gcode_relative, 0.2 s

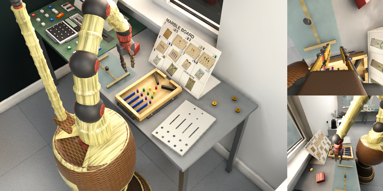R 481 264 87, 1 -1 -100, 96 -30 1, 36. Camera -386 -840 1499, 42 48 -77, 71 -70 -5

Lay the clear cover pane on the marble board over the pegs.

G91 G1 X-26.9 Y51.9 Z0.2 A0.0 B0.2 C5.2 S36.0
